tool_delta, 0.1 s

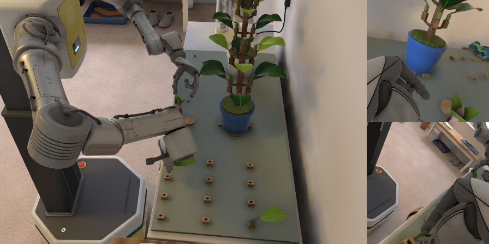R -62 922 777, -1 100 1, -26 -1 96, 0, tips 16 37 134, 17 60 136, 7 47 71, -11 44 62. L -10 924 1153, -25 58 -78, -95 0 30, 32, tips 13 -17 134, 17 -85 136, 6 -47 80, -11 -43 71. Base. Camera 998, -1 68 73, 100 1 0

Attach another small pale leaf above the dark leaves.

R483509447499503523500t501508498i502491496m500500498r500500499 L500500500500500500501t500501500m500500499r500500500 B500500500
